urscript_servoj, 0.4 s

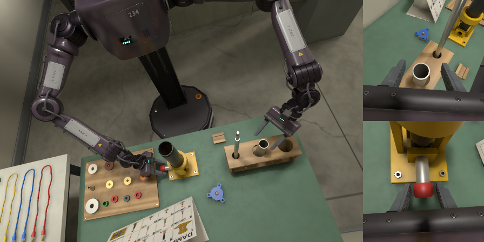R joints 70 37 -119 75 -15 11 -137, 538 -114 736, 22 54 -81, 97 -9 21, 46. L joints 87 62 -109 67 -35 45 -133, 608 344 943, 31 -67 -67, -91 -41 0, 66. Torso joints 763. Base. Camera 816 133 1745, -44 -8 -89, 25 95 -21
servoj([1.2153, 0.6412, -2.0700, 1.3014, -0.2546, 0.1864, -2.3951]) # right
rq_move(149) # right
servoj([1.5122, 1.0737, -1.9058, 1.1629, -0.6186, 0.7905, -2.3212]) # left
rq_move(102) # left
set_torso([0.763])
set_base([0.000, 0.000, 0.0000])

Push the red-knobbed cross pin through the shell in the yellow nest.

servoj([1.2185, 0.6530, -2.0743, 1.3087, -0.2591, 0.1781, -2.3963]) # right
